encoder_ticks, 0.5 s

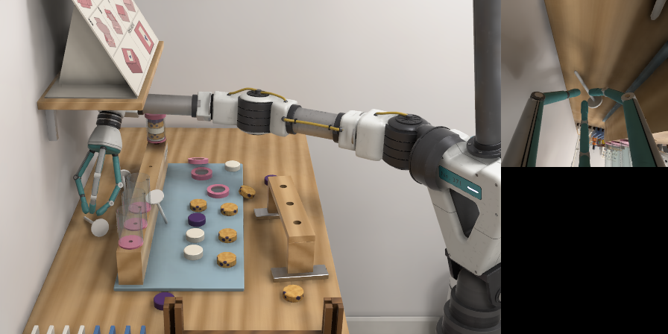R joints 102 62 -84 32 -57 85 22, 733 -561 43, 42 46 -78, -63 77 12, 20, tips 0 -16 200, 14 8 200, -14 8 200. Torso joints 187. Base. Camera 1155 894 868, -46 -78 -43, -86 50 1
3210,2758,1088,2414,1400,3010,2296,20,0,-16,200,14,8,200,-14,8,200,187,0,0,2048

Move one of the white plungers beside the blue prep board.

3182,2764,1094,2456,1406,2973,2313,20,0,-17,200,14,9,200,-14,8,200,187,0,0,2048
